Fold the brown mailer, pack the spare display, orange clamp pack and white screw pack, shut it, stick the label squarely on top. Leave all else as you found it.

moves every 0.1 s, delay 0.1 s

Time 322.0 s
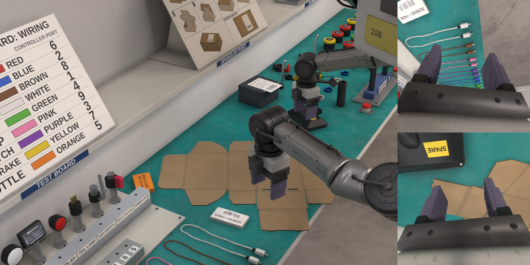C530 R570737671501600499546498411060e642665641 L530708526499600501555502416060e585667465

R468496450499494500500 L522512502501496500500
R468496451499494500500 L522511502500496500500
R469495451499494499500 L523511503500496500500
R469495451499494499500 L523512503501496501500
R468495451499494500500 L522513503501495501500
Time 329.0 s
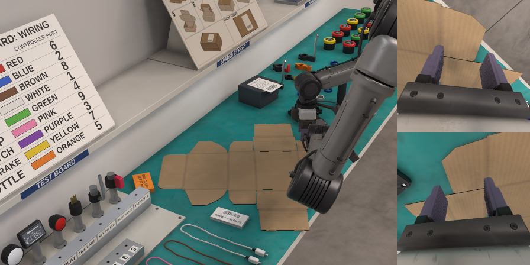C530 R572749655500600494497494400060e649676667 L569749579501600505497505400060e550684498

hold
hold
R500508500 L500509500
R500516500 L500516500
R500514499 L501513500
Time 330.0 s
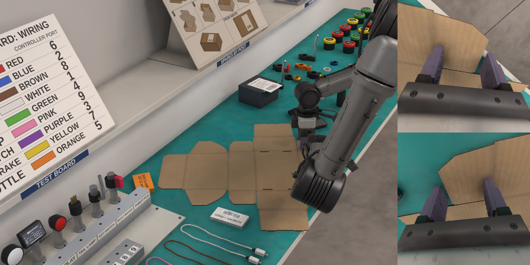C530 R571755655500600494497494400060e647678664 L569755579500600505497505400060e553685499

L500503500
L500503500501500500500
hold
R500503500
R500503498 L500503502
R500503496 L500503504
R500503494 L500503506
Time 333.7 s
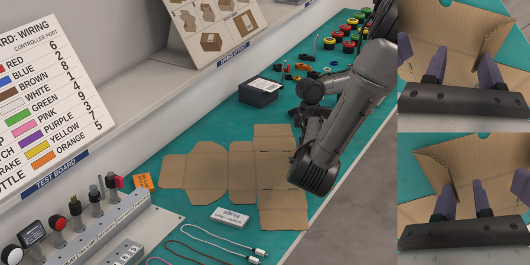C530 R570744630499597476496476403026e649682657 L569743604501597524497524403051e553686514

R500519500491500500500 L500519500509500500500
R500519502494499500500 L500519499506500500500
R500517501 L500517499
R500510501 L500511500e500499503
Le497499502
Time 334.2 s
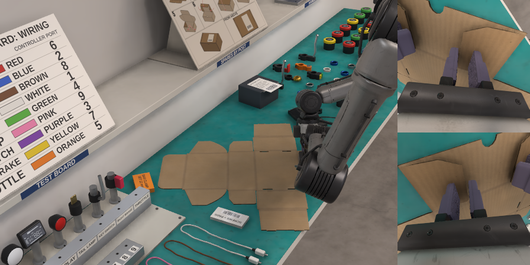C530 R570752629499594466497466406018e648683655 L570753604501594534497534406020e556687511

hold
hold
hold
R501482507508500500500 L500481494492500500500
R500460514517500500500 L499460487483500500500
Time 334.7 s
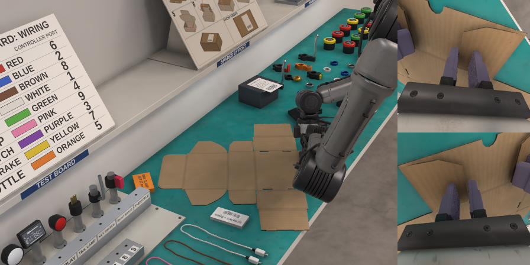C530 R571750630499595470497470405020e648683657 L570750603501596529497529404020e554687511

R493454522522500500500 L492454481478500500500
R484463528523501499500 L482462474477500501500e477488509
R468480528516501499500 L467479472484500501500
R455495526506500500540 L454495475494500500540
R449504523 L447505477
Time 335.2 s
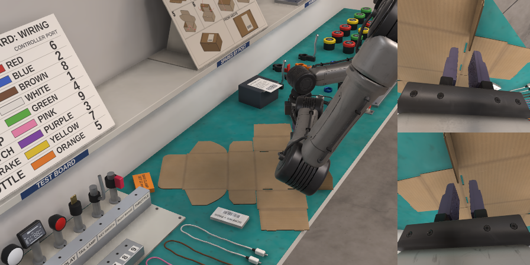C530 R561735643500600500496500400020e642680662 L560735592500600501497501400020e546682512

R449509521499500500500 L446509481
R448512518498500500500 L447512486501500500500e481487486
R449515514498500500500 L448515489503500500500e482488490
R448517512498500501500 L448517490503500500500
R450517511498500501500 L449517490502500500500
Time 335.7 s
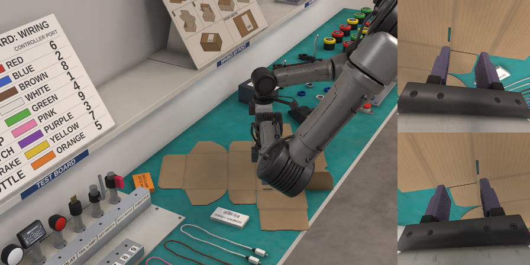C530 R530742654500600496497496400058e610679658 L528742583501600504497504400051e534675502

R459513510498500501500 L458513493502500501500
R470509507 L470509495502500501500
R486506504 L487505497
R497502501500500500500 L497502499
hold
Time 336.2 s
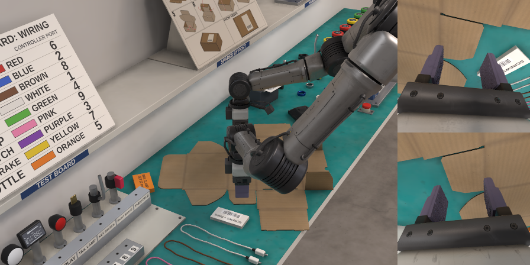C530 R517746657500600494497494400060e594675653 L514746580500600506497506400060e531673502

hold
R500501500
hold
R500507500 L501507500
R500520501 L501520501
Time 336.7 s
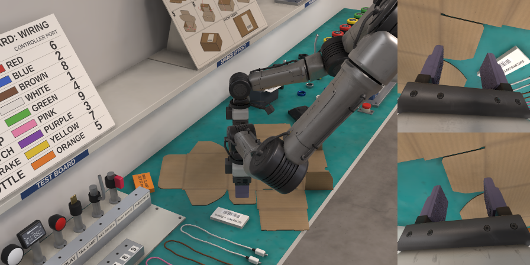C530 R517747657500600494497494400060e594675653 L514747580500600506497506400060e531673503

R500523500 L501524501
R500515499 L501516500
R499509500 L500509500
R500507500 L499507500
R500505499 L500506501
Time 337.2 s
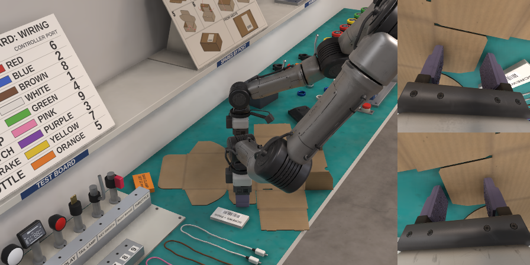C530 R517755657500600494497494400060e590675650 L514755581500600506497506400060e534675506

R500503497 L501503503
R500503495 L501503505
R500503493 L501503508
R501503491 L501502509
R501502490 L501502508
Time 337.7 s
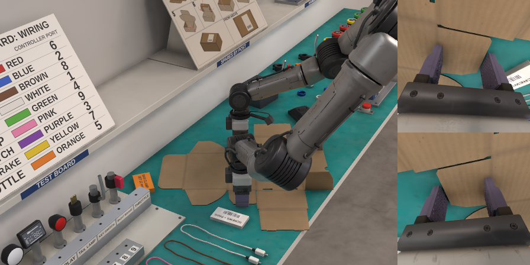C530 R516756656500600496496496400060e590675649 L514756582500600504497504400062e534675509

R501502491 L501502506
hold
R501500492500499500500 L501500506501500500500
R501497492503500500500 L501496506497500500500e496496509
R500494492505500500507 L501493507495500500500
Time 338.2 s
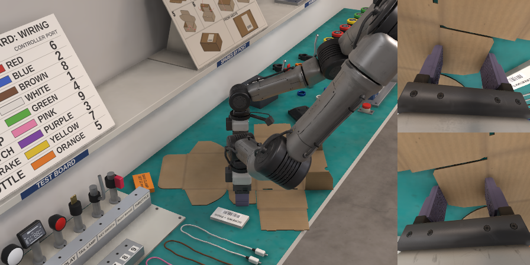C530 R517755655500600498497498400063e591675649 L514755583500600502497502400062e534675509

R500493492506500500500 L501492508494500500500
R500494492506500500500 L501492508494500500507
R500495491506500500500 L501492509494500500500
R500495491506499500500 L501493509494500500500
R500495490506499500500 L501493510494500500500
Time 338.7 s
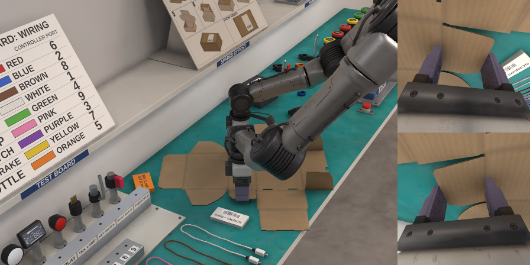C530 R517751654500599513496513401063e593676649 L514752583500599487497487401064e532673516

R500494489505500500500 L501491511495500500500
R500492488503500500500 L501489512497500500500
R500490486498499500500 L501487514503500500500
R500489485491499500500 L501486516509500500500
R500489484487500500500 L501487517513500500500
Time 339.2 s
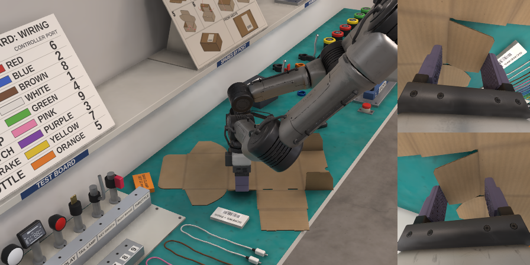C530 R516746651501598520497520402063e594677648 L514746586499598480497480402064e531672522

R500490483487500500500 L501489517514500500500
R500492482488499501500 L501492517514500500500
R500494482488499501500 L501494517513500500500
R500496482489499500500 L501496517511500500500
R500498482491499500500 L501499516509500500500
